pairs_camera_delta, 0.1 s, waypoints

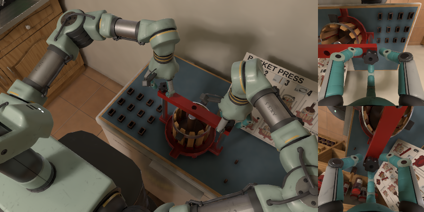R 220 54 807, 3 52 85, 68 -63 37, 46, tips 0 -31 146, 27 16 146, -27 16 146. L 18 -68 885, 3 53 85, -99 -7 8, 46, tips 0 31 147, 27 -16 146, -27 -15 146. Base. Camera 990, -3 -52 -85

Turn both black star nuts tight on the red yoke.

R: position x=+0 y=+0 z=+0 rotation rx=+0.0 ry=+0.1 rz=+0.1 grip=-5 thumb thumb_x=+0 thumb_y=+3 thumb_z=+0 index index_x=-3 index_y=-2 index_z=+0 middle middle_x=+3 middle_y=-2 middle_z=+0 | L: position x=-1 y=+0 z=+0 rotation rx=+0.0 ry=+0.0 rz=+0.1 grip=-5 thumb thumb_x=+0 thumb_y=-4 thumb_z=+0 index index_x=-3 index_y=+2 index_z=+0 middle middle_x=+3 middle_y=+2 middle_z=+0 | base forward=+0 left=+0 turn_left=+0.0
